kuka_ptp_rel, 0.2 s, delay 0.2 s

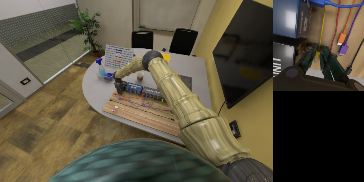R joints 93 -3 33 58 -48 -47 -15, 879 56 39, 0 0 -100, -85 53 0, 22. Torso joints 790. Camera 128 -12 886, 65 -10 -75, -15 -99 0

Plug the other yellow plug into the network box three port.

PTP_REL {A1 -0.19, A2 0.10, A3 0.10, A4 -0.67, A5 0.15, A6 -0.37, A7 -0.56}
